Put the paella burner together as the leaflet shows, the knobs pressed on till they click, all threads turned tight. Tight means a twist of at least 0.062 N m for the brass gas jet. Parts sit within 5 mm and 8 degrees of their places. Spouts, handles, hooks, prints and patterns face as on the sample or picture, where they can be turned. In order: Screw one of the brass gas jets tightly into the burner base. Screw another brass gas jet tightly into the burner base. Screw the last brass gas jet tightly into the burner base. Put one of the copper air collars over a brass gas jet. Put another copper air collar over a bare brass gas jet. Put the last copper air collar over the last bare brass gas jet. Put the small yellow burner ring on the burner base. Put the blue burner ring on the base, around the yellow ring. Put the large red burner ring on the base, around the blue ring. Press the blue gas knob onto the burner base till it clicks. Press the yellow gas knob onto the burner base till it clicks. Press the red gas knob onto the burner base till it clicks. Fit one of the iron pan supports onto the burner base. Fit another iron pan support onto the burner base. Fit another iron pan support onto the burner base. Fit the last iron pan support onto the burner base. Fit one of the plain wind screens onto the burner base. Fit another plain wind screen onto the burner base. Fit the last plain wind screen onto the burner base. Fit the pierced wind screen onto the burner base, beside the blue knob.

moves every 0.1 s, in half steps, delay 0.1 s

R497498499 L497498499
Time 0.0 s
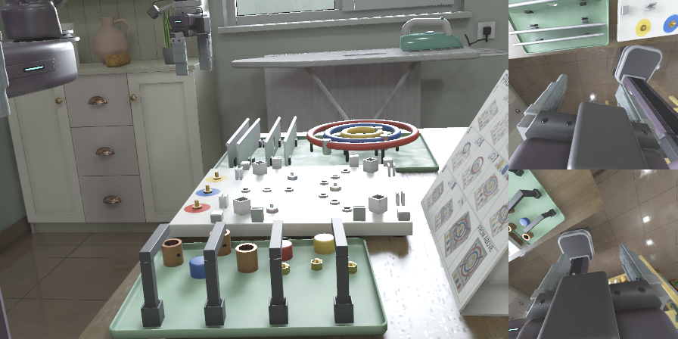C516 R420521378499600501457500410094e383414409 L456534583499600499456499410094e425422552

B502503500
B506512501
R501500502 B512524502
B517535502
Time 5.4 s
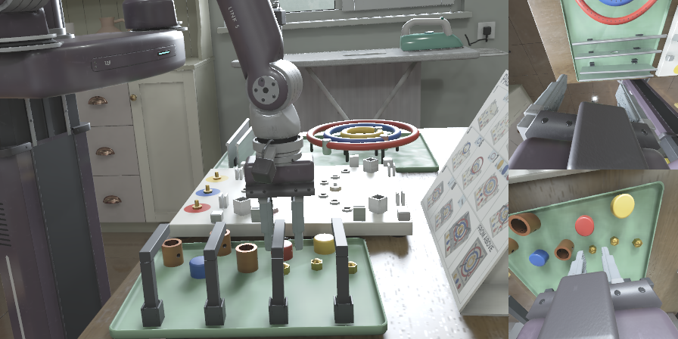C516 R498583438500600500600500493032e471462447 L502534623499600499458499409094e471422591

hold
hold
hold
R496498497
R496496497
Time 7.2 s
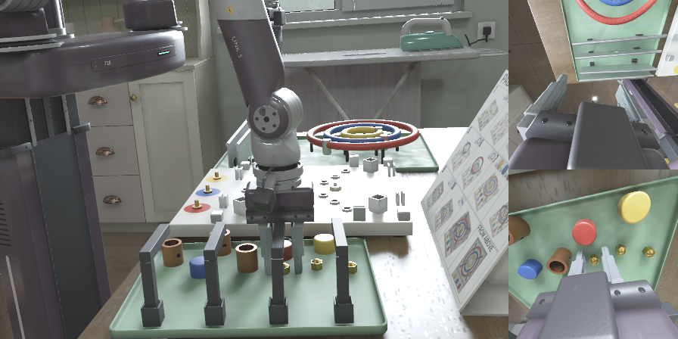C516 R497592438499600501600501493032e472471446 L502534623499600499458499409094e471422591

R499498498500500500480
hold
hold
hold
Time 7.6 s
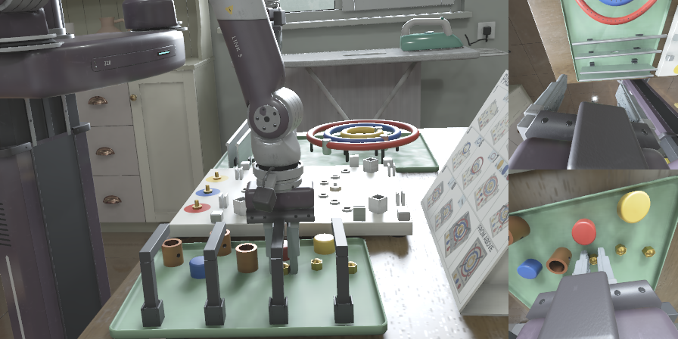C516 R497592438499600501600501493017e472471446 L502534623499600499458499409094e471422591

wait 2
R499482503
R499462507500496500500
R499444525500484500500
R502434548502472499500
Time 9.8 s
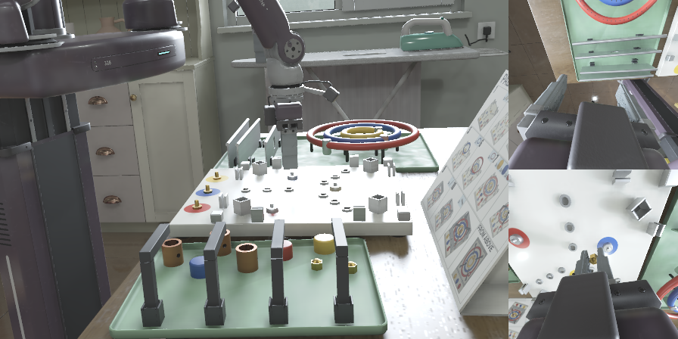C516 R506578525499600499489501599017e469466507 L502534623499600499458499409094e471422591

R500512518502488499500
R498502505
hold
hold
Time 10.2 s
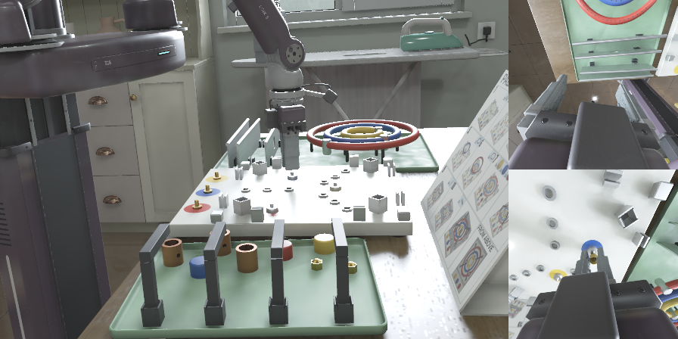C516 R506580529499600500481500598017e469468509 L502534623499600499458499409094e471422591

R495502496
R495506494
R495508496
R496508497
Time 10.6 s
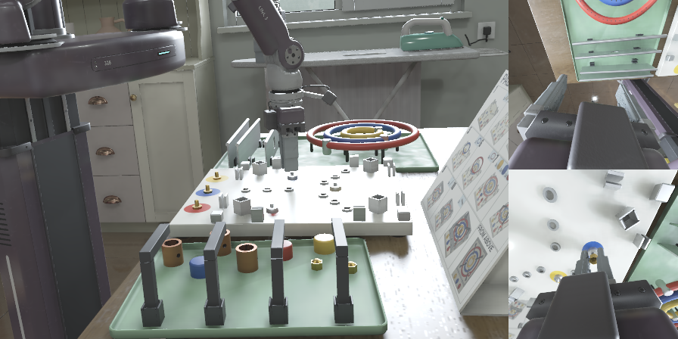C516 R506581528499600500481500598017e469468508 L502534623499600499458499409094e471422591

R499508498
R499508498500506500500
R498504501500542500500
R499502503500580500500
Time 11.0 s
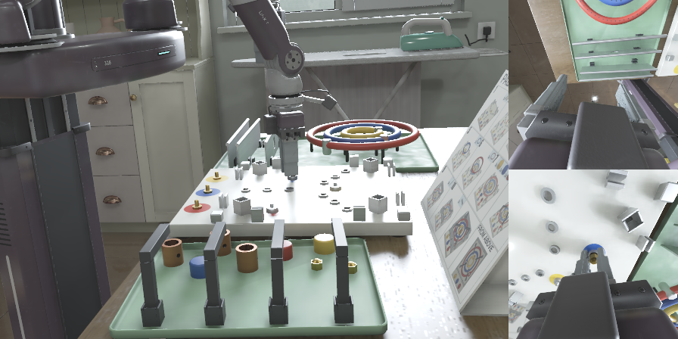C516 R506583528499600499487500599017e469470509 L501534623499600499458499409094e471422591

R499502503500600500500
R499502503500606500500
R501502502500608500500
R501502502500610500500
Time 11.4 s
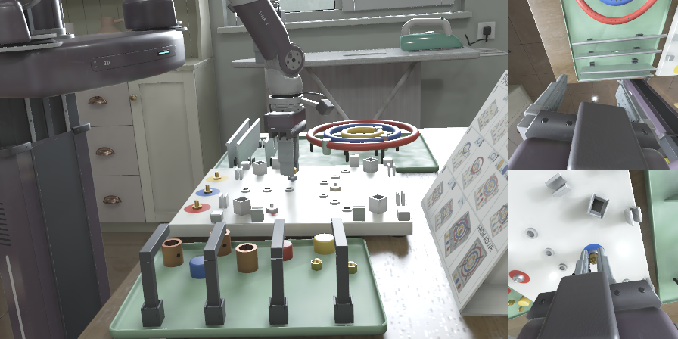C516 R506583529499600500558501582017e469470509 L502534623499600499458499409094e471422591

R503502501500612500500
R503502501501610502500
R502502499501610502500
R504502498500610500500
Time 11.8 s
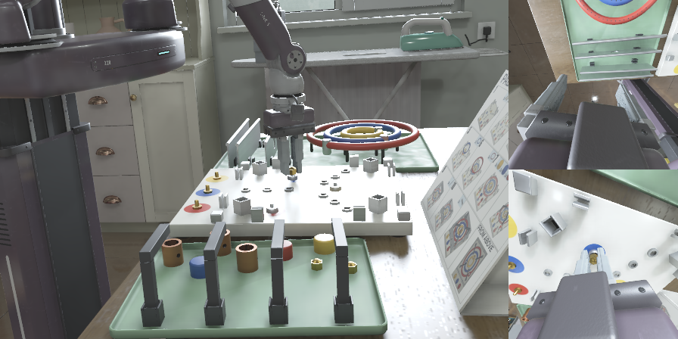C516 R507583530499600500599501512017e470471509 L501534623499600499458499409094e471422591

R503502496500612500500
R503502496501612502500
R502502495501612502500
R500502496500610500500
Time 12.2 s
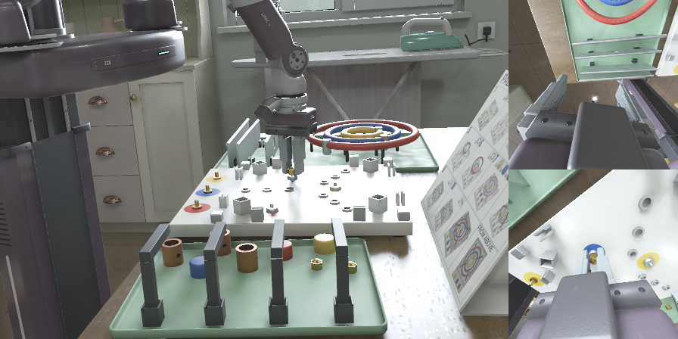C516 R508583529499600500576501435017e470472508 L501534623499600499458499409094e471422591

R499502494500610500500
R499502494503610501500
R497502495500612500500
R496502493500610500500
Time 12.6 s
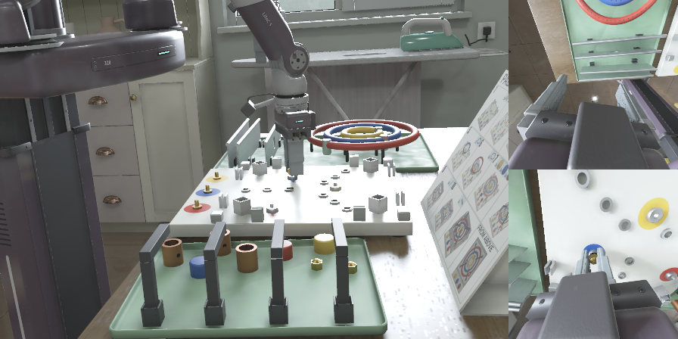C516 R508583528500600500503500400017e470471508 L502534623499600499458499409094e471422591

R495502494502610499500
R495502494500610500500
R494502497500610500500
R494502497502612499500
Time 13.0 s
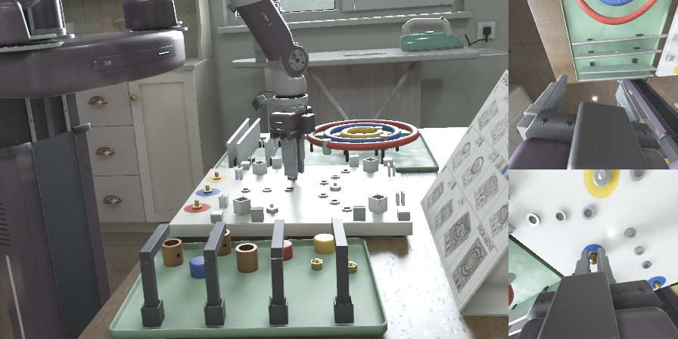C516 R508583527500600500428500430017e470471508 L502534623499600499458499409094e471422591

R492502497502610499500
R492502497500610500500
R493502499500612500500
R494502501500610500500
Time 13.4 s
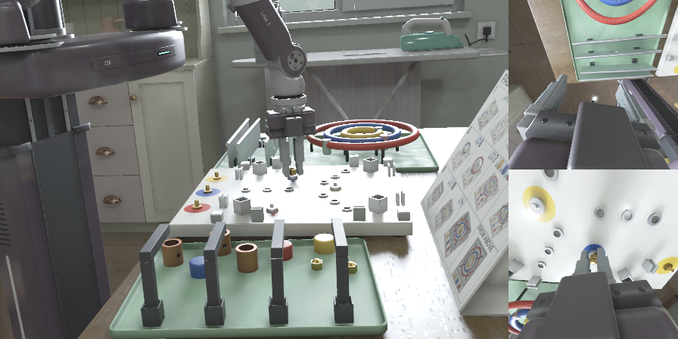C516 R507583527500600499400500506017e470470508 L502534623499600499458499409094e471422591

R494502501502606499500
R494502501502594499500
R496502500500558500500
hold
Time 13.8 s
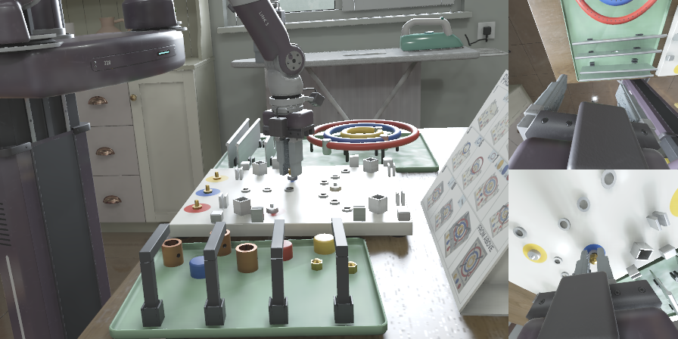C516 R506583527499600499429500571017e469470508 L501534623499600499458499409094e471422591

hold
hold
R497502499500500500510
R497502499500500500508
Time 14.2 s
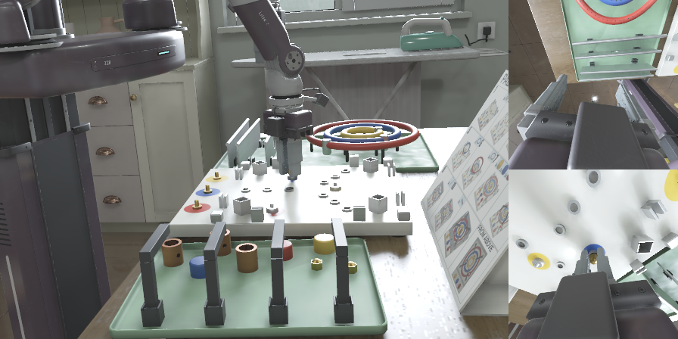C516 R506583527499600499432500573019e469470508 L501534623499600499458499409094e471422591

hold
hold
R499498498500478500500
R499498498500438500500
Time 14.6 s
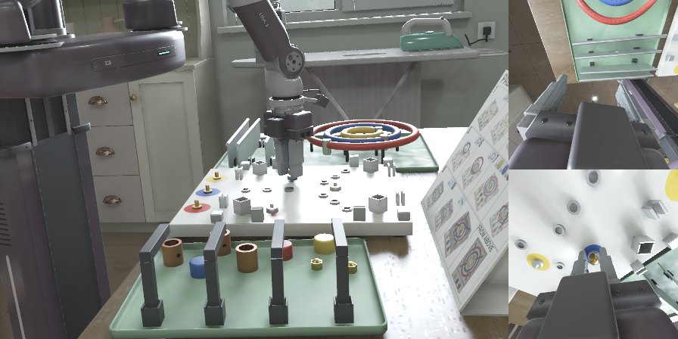C516 R506584527499600499427500568025e469471508 L502534623499600499458499409094e471422591

R498498501500410500500
R498498501500396500500
R500498500500390500500
R500498500500390500500
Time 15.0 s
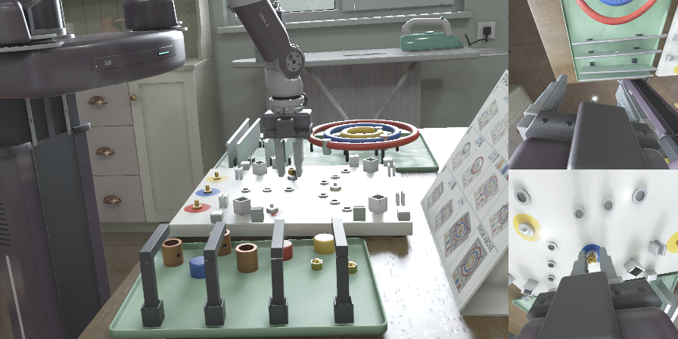C516 R506584528499600499400499500025e469471508 L502534623499600499458499409094e471422591

R499498498501392502500
R499498498501390502500
R498498501500390500500
R498498501500390500500e505496504 Le500502500
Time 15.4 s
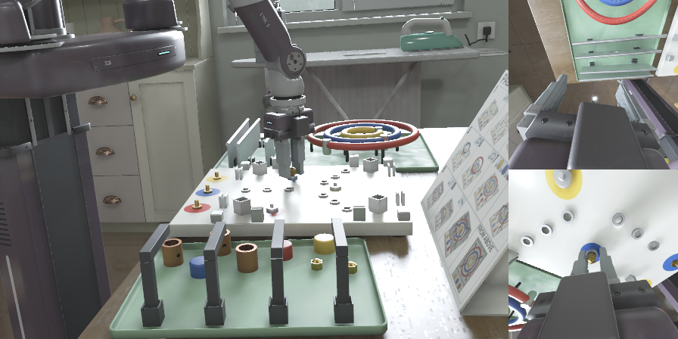C516 R507584528499600499432499426025e469471508 L502534623499600499458499409094e471422591

R497498499500392500500
R497498499500392500500
R497498499500392500500
R500498500500392500500
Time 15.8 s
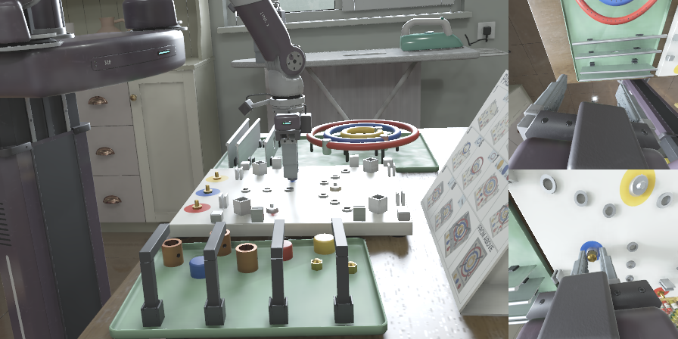C516 R507584528499600499509500400025e470470508 L502534623499600499458499409094e471422591

R500498500500392500500
R497498499500390500500
R497498499500390500500
R500498500500392500500
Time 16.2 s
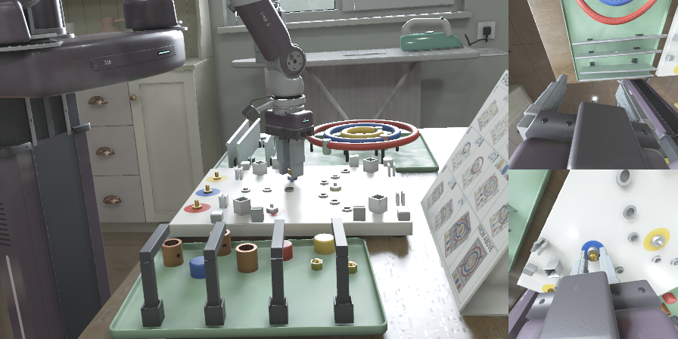C516 R507584528499600500579500439025e470470508 L502534623499600499458499409094e471422591

R500498500500392500500
R499498498500390500500
R499498498500390500500
R500498500500390500500
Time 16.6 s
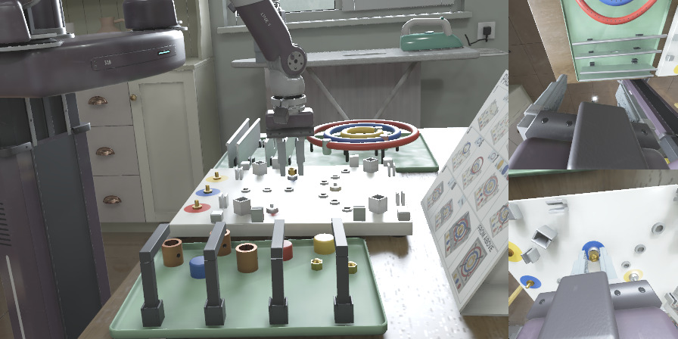C516 R507584528499600500598501517025e470471508 L502534623499600499458499409094e471422591

R498498501502394499500
R498498501502398499500
R499498498500422500500
R499498498499464498500
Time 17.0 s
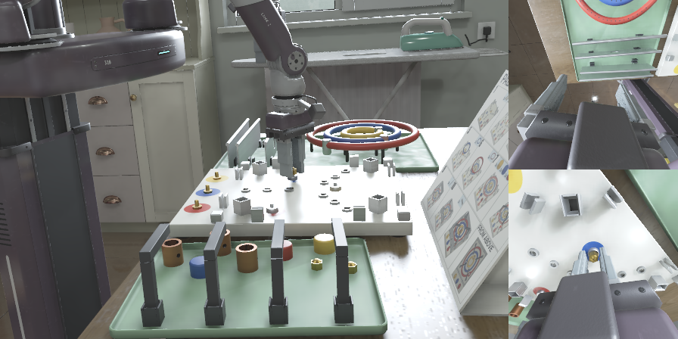C516 R507583528499600500562501578025e470471508 L502534623499600499458499409094e471422591

R497498499
R497498499500500500500
hold
hold
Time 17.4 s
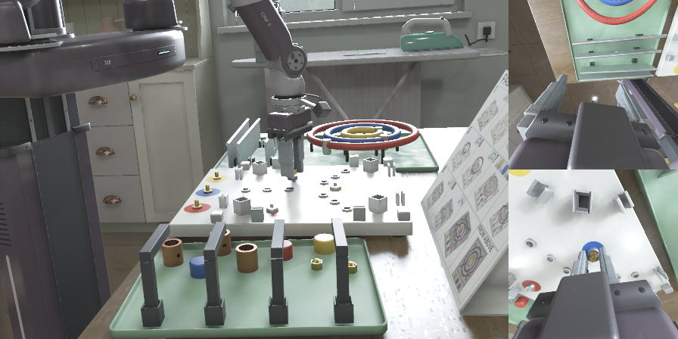C516 R507583528499600500560501580025e470471508 L502534623499600499458499409094e471422591

R497498499500500500488
hold
hold
hold
R497498499500522500500
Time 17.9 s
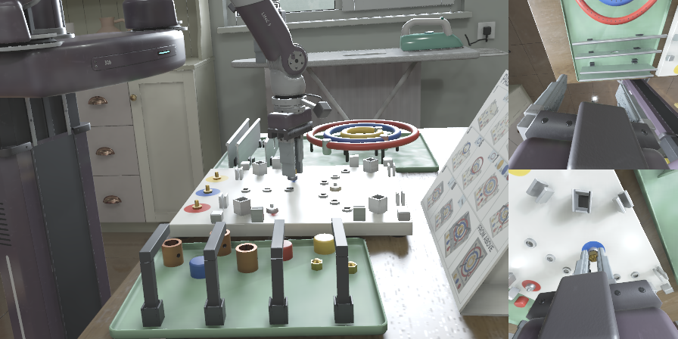C516 R507583528499600500559501580017e470471508 L502534623499600499458499409094e471422591

R497498499500562500500
R497498499500592500500
R497498499500606500500
R497498499500608500500
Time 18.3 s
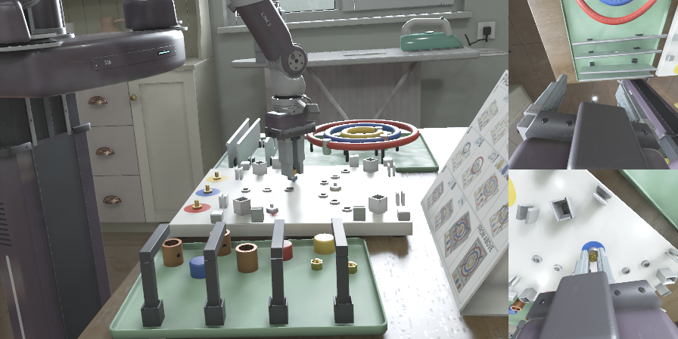C516 R507583528499600500591501541017e470471508 L502534623499600499458499409094e471422591

R497498499500608500500
R498498501500610500500
R498498501500610500500
R500498500500608500500
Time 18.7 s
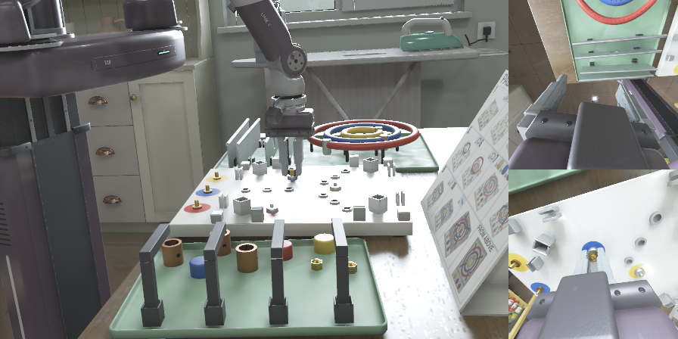C516 R507584528499600500592501461017e470471508 L502534623499600499458499409094e471422591

R500498500500610500500
R500498500500610500500
R500498500500608500500
R499498498500610500500
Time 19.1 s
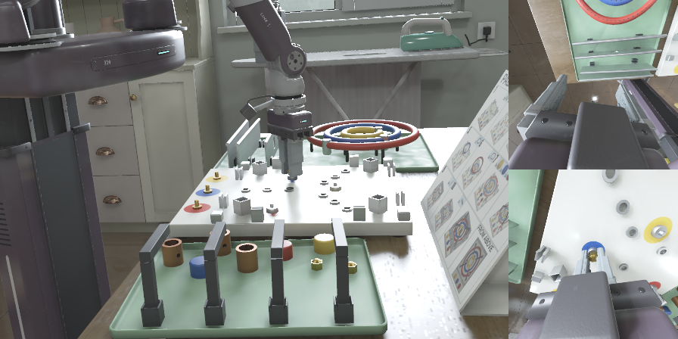C516 R507584528499600500533500406017e470471508 L501534623499600499458499409094e471423591

R499498498500610500500
R499498498500610500500
R499498498500610500500
R499498498500610500500
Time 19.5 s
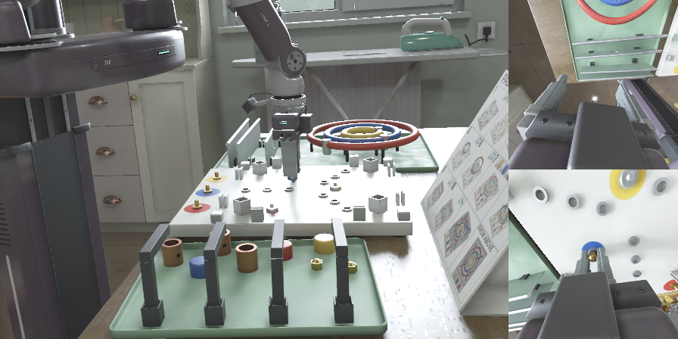C516 R507584529499600500453500412017e470471508 L502534623499600499458499409094e471422591

R499498498500610500500
R499498498500610500500
R499498498500608500500
R498498496500608500500
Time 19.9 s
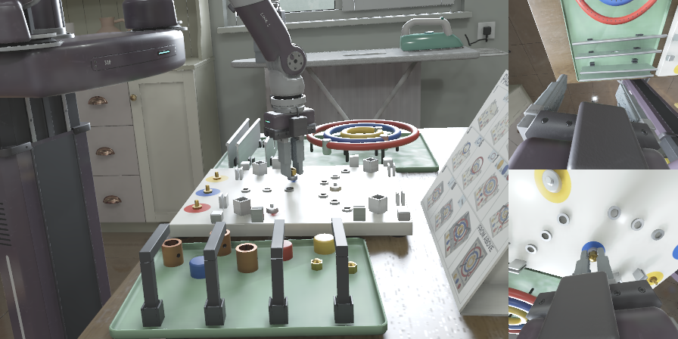C516 R507584529499600500403499476017e470471508 L502534623499600499458499409094e471422591

R498498496500610500500
R498498496501608502500
R498498496500604500500
R498498496500576500500
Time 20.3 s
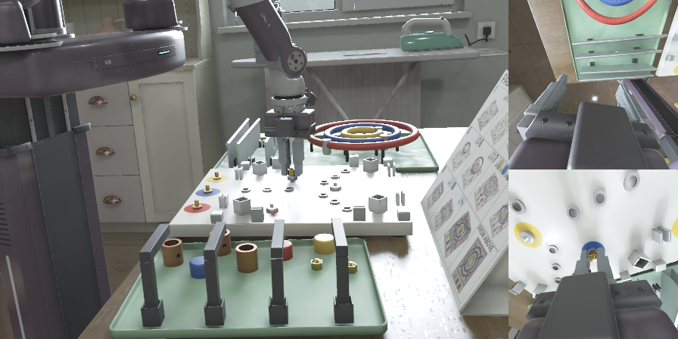C516 R507584529499600500416499554017e470471508 L502534623499600499458499409094e471422591

R496498497500536500500
hold
hold
R496498497500500500510
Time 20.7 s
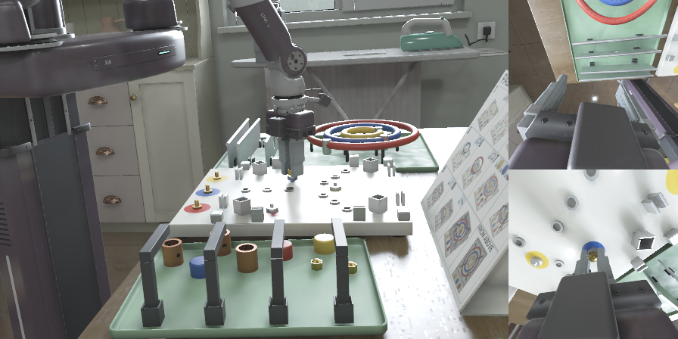C516 R507584529499600500433500574017e470471508 L502534623499600499458499409094e471422591

R496498497500500500508
R497498499500492500500
R497500499500462500500
R499500498500430500500
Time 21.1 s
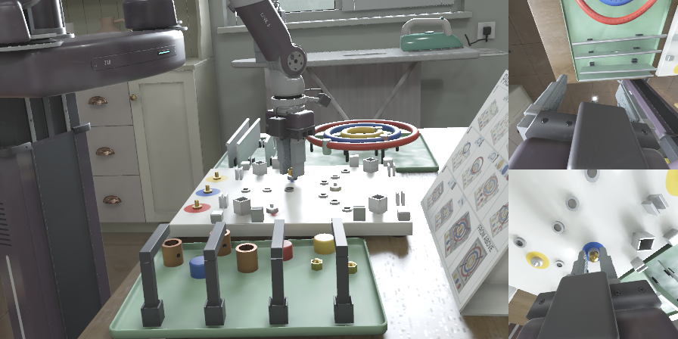C516 R507584528499600500428500570025e470471508 L502534623499600499458499409094e471422591

R499498498500408500500
R497498499500396500500
R497498499500392500500
R497498499500390500500
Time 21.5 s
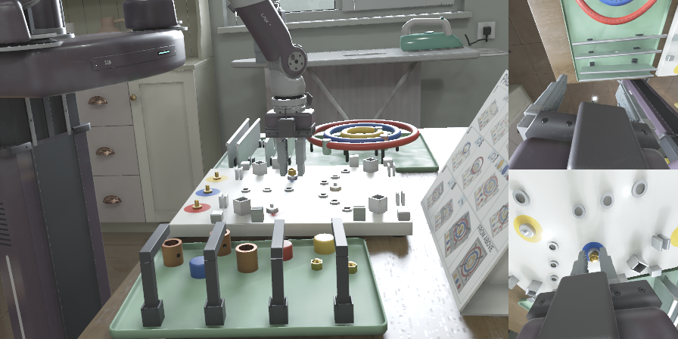C516 R507584528499600500400499506025e470471508 L502534623499600499458499409094e471422591

R497498499500392500500
R497498499500390500500
R497498499500390500500
R499498498500392500500
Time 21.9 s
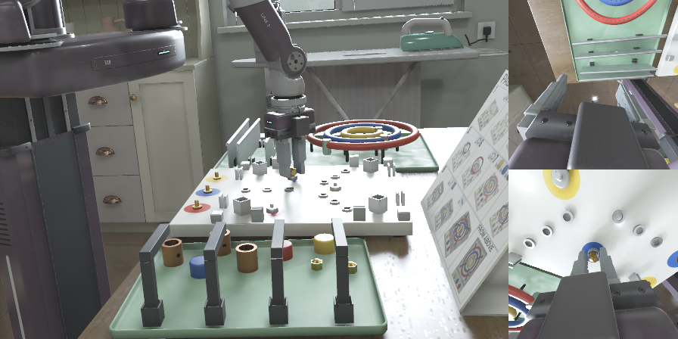C516 R507584528499600499428499430025e470471508 L502534623499600499458499409094e471422591

R499498498500392500500
R497498499500390500500
R497498499500392500500
R497498499500392500500
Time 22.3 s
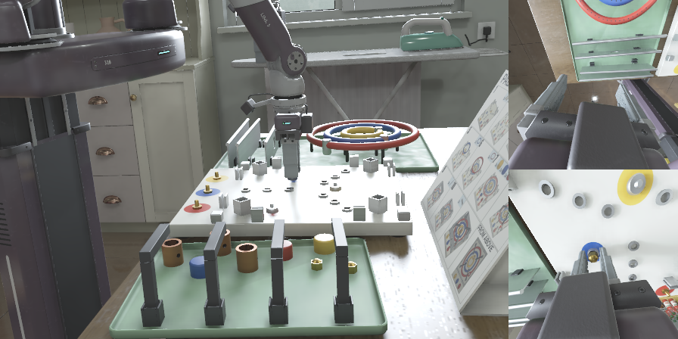C516 R507584528499600500503500400025e470471508 L502534623499600499458499409094e471422591

R499498498500392500500
R499498498500390500500
R497500499500390500500
R497500499500390500500
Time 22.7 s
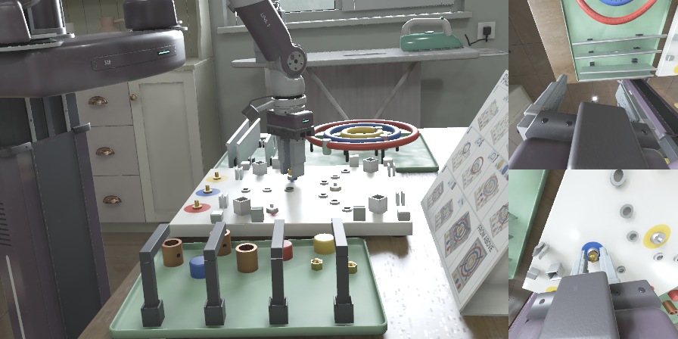C516 R507584528499600500575500434025e470471508 L502534623499600499458499409094e471422591

R498498501500390500500
R497498499500390500500
R497498499500390500500e505496504 Le500502500
R499498498500392500500
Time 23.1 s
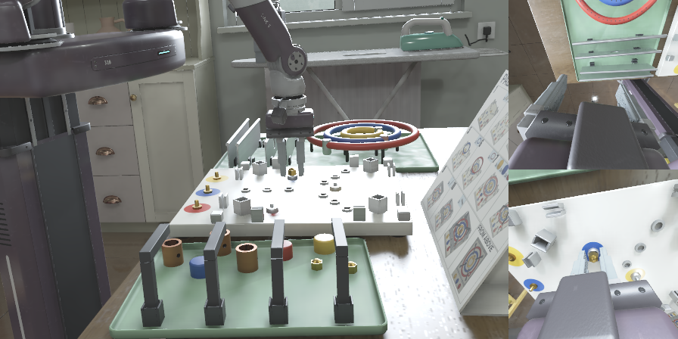C516 R507584528499600500599501512025e470471508 L502534623499600499458499409094e471423591

R499498498502402499500
R499498498502418499500
R497498499499452498500
R497498499499482498500
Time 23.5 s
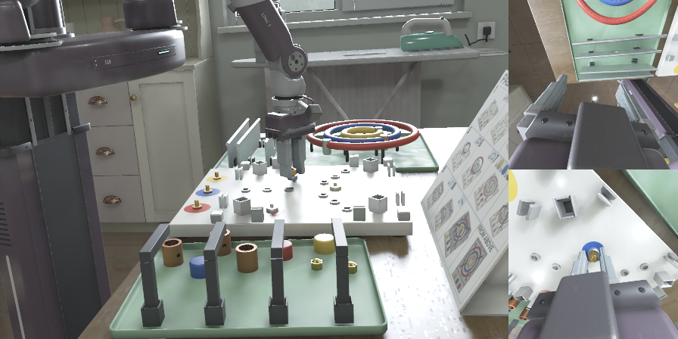C516 R507584528499600500570501571025e470471508 L502534623499600499458499409094e471423591

hold
hold
R497498499500502500488
hold
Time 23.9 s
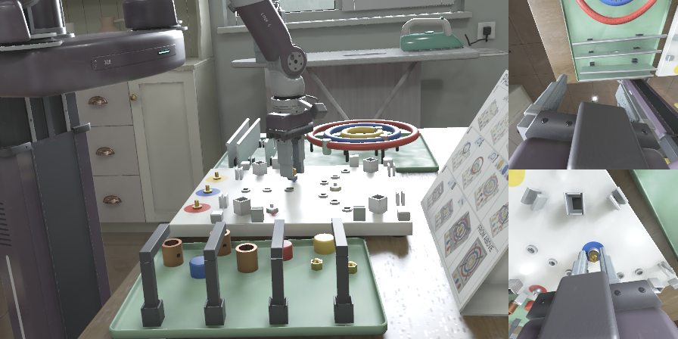C516 R507584528499600500568501574025e470471508 L502534623499600499458499409094e471423591

hold
hold
R497498499500506500500
R497498499500536500500
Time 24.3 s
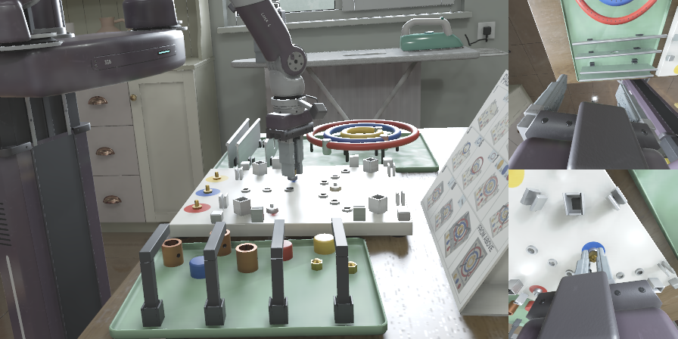C516 R507584528499600500569501573015e470471508 L502534623499600499458499409094e471423591

R497498499500568500500
R497498499500592500500
R497498499500604500500
R497498499500608500500
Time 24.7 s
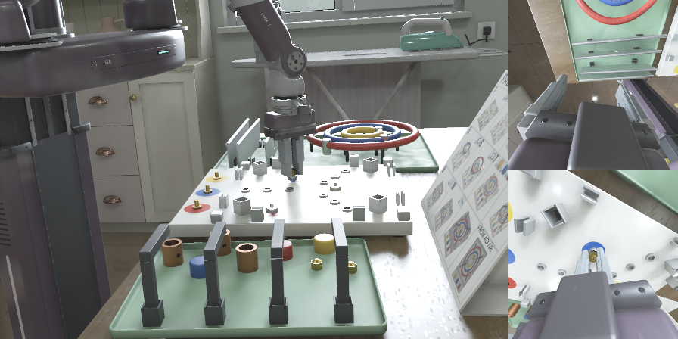C516 R507584528499600500596501526015e470471508 L502534623499600499458499409094e471423591

R499498498500610500500
R499498498500608500500
R499498498500610500500
R499498498500610500500
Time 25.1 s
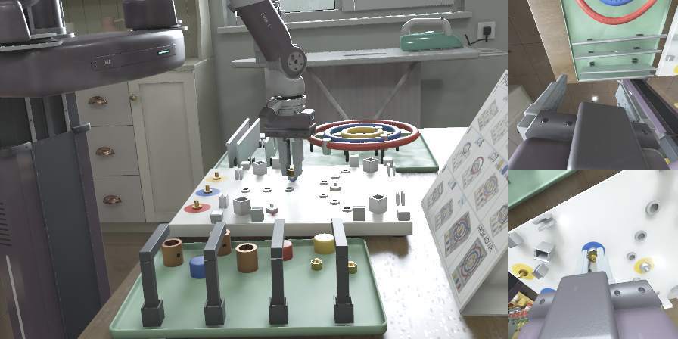C516 R507584528499600500585500447015e470471508 L502534623499600499458499409094e471423591

R499498498500610500500
R499498498500610500500
R499498498500610500500
R499498498500608500500
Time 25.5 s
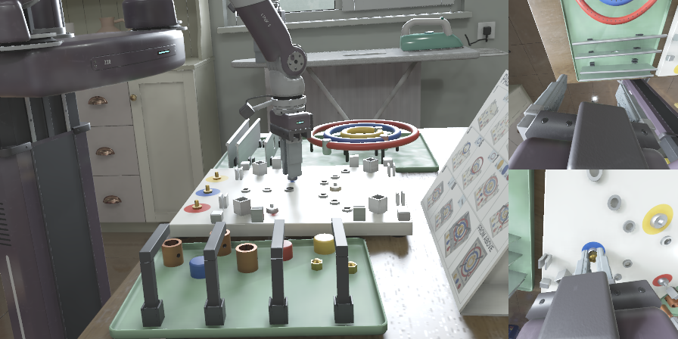C516 R507584528499600500517500401015e470471508 L501534623499600499458499409094e471423591

R499498498500608500500
R499498498500608500500
R499498498500610500500
R499498498500610500500
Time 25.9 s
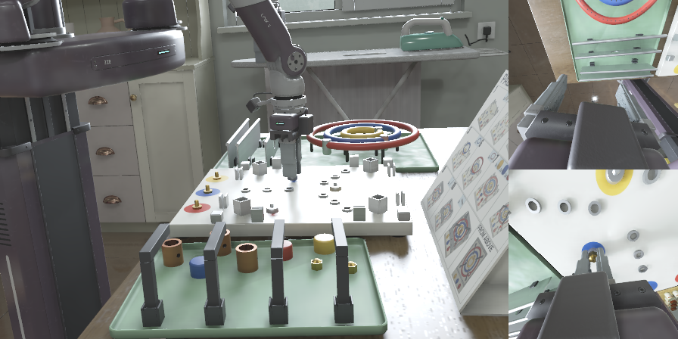C516 R507584528499600500439499421015e470471508 L502534623499600499458499409094e471423591

R499498498500608500500
R499498498500608500500
R499498498500610500500
R499498498500610500500
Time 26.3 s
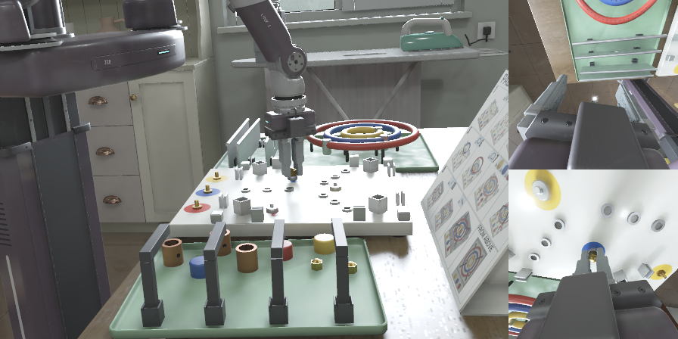C516 R507584528499600500400499491015e470471508 L502534623499600499458499409094e471423591

R499498498500608500500
R499498498500600500500
R499498498500584500500
R499498498500550500500
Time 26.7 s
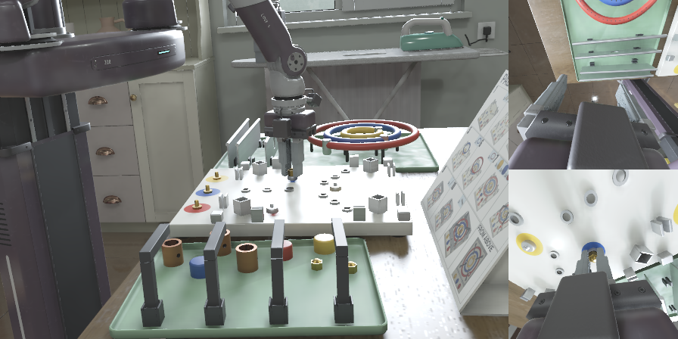C516 R507584528499600500423499563015e470471508 L502534623499600499458499409094e471423591

hold
hold
hold
R499498498500500500509
